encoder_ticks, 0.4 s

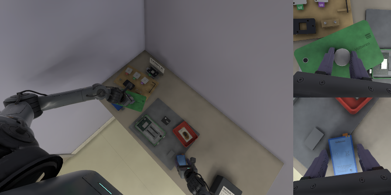R joints 12 47 -80 90 -2 -24 -131, 281 -190 22, 32 32 -89, 62 -78 -5, 68. L joints 1 51 -37 98 -29 -36 -118, 409 304 123, 39 -12 -91, -30 -95 -1, 37. Torso joints 756. Base. Camera 206 32 983, 30 21 -93, 57 -82 0
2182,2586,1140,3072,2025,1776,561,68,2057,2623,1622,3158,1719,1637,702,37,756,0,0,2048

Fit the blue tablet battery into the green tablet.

2182,2587,1140,3074,2025,1775,561,42,2057,2623,1622,3158,1719,1637,702,27,756,0,0,2048
